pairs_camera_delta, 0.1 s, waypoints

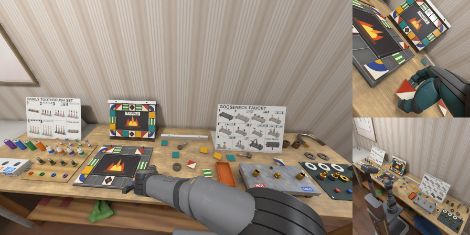R -113 294 555, 0 82 57, -4 -57 82, 39, tips 13 14 104, 18 65 105, 3 66 105. Base. Camera 615, 0 -83 -55

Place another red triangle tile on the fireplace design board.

position x=-70 y=-6 z=+8 rotation rx=+0.0 ry=+2.5 rz=+1.6 grip=-14 thumb thumb_x=+1 thumb_y=+18 thumb_z=-4 index index_x=+0 index_y=-11 index_z=-1 middle middle_x=+0 middle_y=-6 middle_z=-2 | base forward=+0 left=+0 turn_left=+0.0
